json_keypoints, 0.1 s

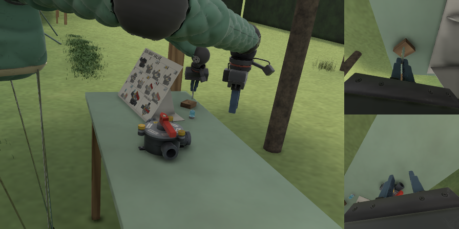R 568 -611 263, 0 0 -100, -81 -58 0, 40. L 928 -35 113, 23 35 -91, -83 56 1, 6. Base. Camera -204 -1248 596, 60 72 -36, 79 -61 9
{"right": {"points": [567.8, -610.5, 383.5, 592.1, -593.2, 263.5, 543.5, -627.9, 263.5]}, "left": {"points": [899.9, -77.6, 221.9, 916.8, -27.8, 113.2, 938.6, -42.6, 113.0]}, "base": [0.0, 0.0, 0.000]}

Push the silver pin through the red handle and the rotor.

{"right": {"points": [568.1, -610.5, 383.3, 592.3, -593.3, 263.3, 543.7, -628.0, 263.4]}, "left": {"points": [879.7, -107.7, 233.6, 903.4, -74.9, 120.2, 915.7, -90.7, 120.0]}}
